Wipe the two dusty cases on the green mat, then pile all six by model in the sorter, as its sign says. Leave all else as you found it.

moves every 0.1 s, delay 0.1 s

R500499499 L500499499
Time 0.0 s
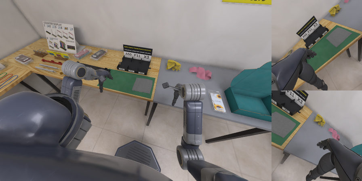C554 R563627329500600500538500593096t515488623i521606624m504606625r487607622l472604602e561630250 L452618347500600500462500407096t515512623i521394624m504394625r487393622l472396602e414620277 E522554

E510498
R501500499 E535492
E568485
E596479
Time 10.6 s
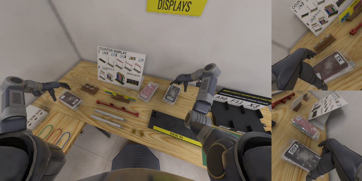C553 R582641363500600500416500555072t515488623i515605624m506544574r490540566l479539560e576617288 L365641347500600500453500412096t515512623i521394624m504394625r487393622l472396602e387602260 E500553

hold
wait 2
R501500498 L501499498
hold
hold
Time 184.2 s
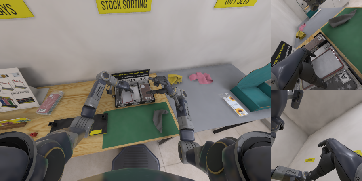C553 R518595328400500500500400500071t515488623i515605624m506543574r490540566l479539560e564634257 L481655357508600501402508483064t515507624i515401625m506456574r490460566l479461560e433623283 E500553

L498502499t500494500i500505500
L498502499t500495500i500501500
Lt500493502i501504501
Lt500490502i501509501m500500497r500500497l501499498
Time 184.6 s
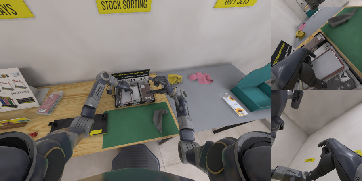C553 R518595328400500500500400500071t515488623i515605624m506543574r490540566l479539560e564634257 L481655357507600501402508483060t515506624i515405625m506456574r490460566l479461560e432622283 E500553

Lt499489502i500510501
Lm500500497r500500497l501500497
Lm500500497r500500497l500500498
Lm500500497r500500497l500500498
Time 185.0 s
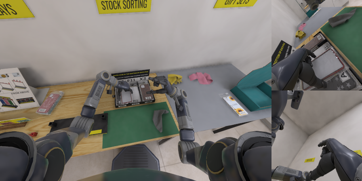C553 R518595328400500500500400500071t515488623i515605624m506543574r490540566l479539560e564634257 L481655357507600501402507483059t515505624i515406625m506456571r490460563l479460558e432622283 E500553

Lm500500497r500500497l500500498
hold
Lm500500497r500499497l500499498
L499500499
L499499499m500500497l500499498
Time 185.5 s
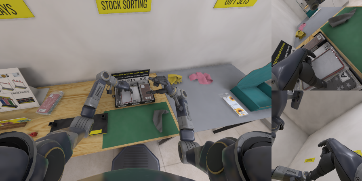C553 R518595328400500500500400500071t515488623i515605624m506543574r490540566l479539560e564634257 L481655357507600501402507483059t515505624i515406625m506456567r491460559l479460554e432622283 E500553

L499497499i501509501m500499498r499499498l500499498
L500495499
L500493499
L500491499t500491501m500500499r500498499
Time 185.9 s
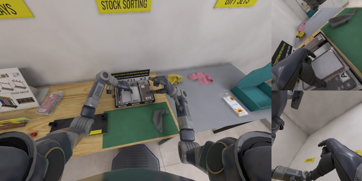C553 R518595328400500500500400500071t515488623i515605624m506543574r490540566l479539560e564634257 L481654357508600501402508483057t515503625i515406625m506455564r490458556l478459551e432622283 E500553

L499485499
L499478499t501493500i500507500r500499500
L500476499t501495500i500504500e495493507
L500479499t500495500i500505500
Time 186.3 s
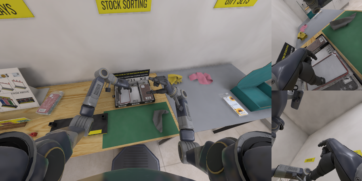C553 R518595328400500500500400500071t515488623i515605624m506543574r490540566l479539560e564634256 L480647357508600501402508483044t515494625i516415626m506455563r490457556l478459551e432621285 E500553

L500487498t500500499i500502499m500501512r500503510l501502508
Li500502499
Lt500500499i500505499
Lt500496500l500500502
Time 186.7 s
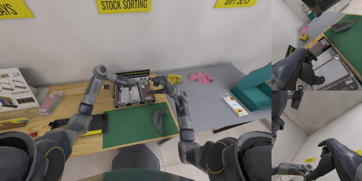C553 R518596328400500500500400500071t515488623i515605624m506543574r490540566l479539560e564634257 L480642357508600501402508483039t515492625i516419625m506457572r490460564l479461558e431620286 E500553

Lt500495500i500504500r500500501
Lt500495500i500504500
Lt499496500
Lt499496500i499504500
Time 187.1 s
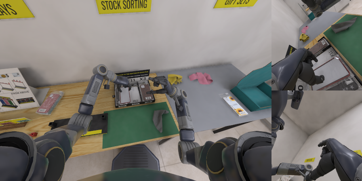C553 R518596328400500500500400500071t515488623i515605624m506543574r490540566l479539560e564634256 L481642357508600501402508483032t515487624i516425625m506456574r490460566l479461559e431620286 E500553

Lt500496500
Lt500495500i499504500
Lt500495500i500504500
Lt500495500i500504500
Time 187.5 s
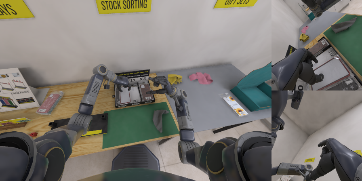C553 R518596328400500500500400500071t515488623i515605624m506543574r490540566l479539560e564634256 L480642357508600501402508483025t515482624i515429625m506456574r490460566l479461560e431620286 E500553

Lt500495500i500504500
Lt500495500i500504500
Lt500495500i500504500
Lt500495500i500504500
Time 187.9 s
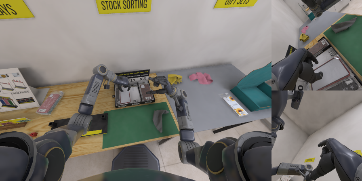C553 R518596328400500500500400500071t515488623i515605624m506543574r490540566l479539560e564634256 L481642357508600501402508483016t515476625i515433625m506456574r490460566l479461560e431620286 E500553

Lt500495500i500504500
Lt500495500i501504500
Lt500495500i501504500
Lt500495500i501504500
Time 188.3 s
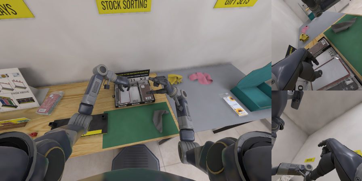C553 R518596328400500500500400500071t515488623i515605624m506543574r490540566l479539560e564634256 L481642357508600501402508483008t515470625i515438625m506456574r490460566l479461560e431620286 E500553

Lt500495500i500504500
Lt500495500i500504500
Lt500495500i500504500
Lt500495500i501505500
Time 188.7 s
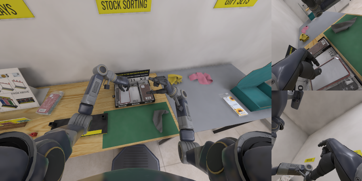C553 R518596328400500500500400500071t515488623i515605624m506543574r490540566l479539560e564634256 L481642357508600501402508483000t515464625i516443625m506456574r490460566l479461560e431620286 E500553

Lt500495500i501505500
Lt500496499i500503499
Lt500491497i501508497m500500497r500500498l500500498
Lt501489496i502510496r500500497l501500497
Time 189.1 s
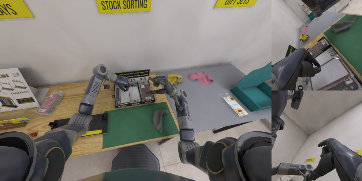C553 R518596328400500500500400500071t515488623i515605624m506543574r490540566l479539560e564634256 L480642357508600501402508483000t515460625i517447626m506456574r490460566l479461560e431620286 E500553

L499500499t501493498i501504499r500500498l501500498
L499502499500500501500t499514503i498482504m500501500l501500500
L498505499t499539501i497457502m500500502r500500502l500500502
L497507499500500502500t500548498i498453499m500500503
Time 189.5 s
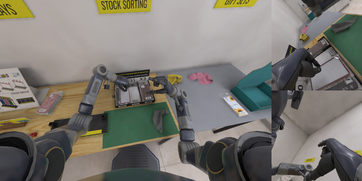C553 R518596328400500500500400500071t515488623i515605624m506543574r490540566l479539560e564634256 L480642357508600501402508483000t515461625i517449625m506456572r490460564l479461557e431620286 E500553

L495508500500500502500i500465496r500500502l500500502
L495509500500500502500t501516497
L496508499500500502500t500504499i500493498
L497506499500500502500
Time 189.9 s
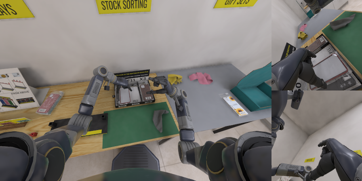C553 R518596328400500500500400500071t515488623i515605624m506543574r490540566l479539560e564634256 L479646357505600501402505483063t515507624i515401626m506457575r490460566l479461559e430620286 E500553

L498504499
hold
hold
hold
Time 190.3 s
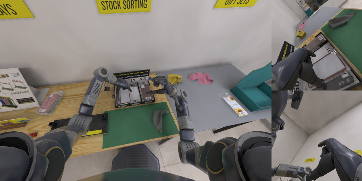C553 R518596328400500500500400500071t515488623i515605624m506543574r490540566l479539560e564634256 L477648357503600501402503483067t515509624i515398625m506457575r490460566l479461560e430621285 E500553

L500505499
L500511499
L500513499
L500510499
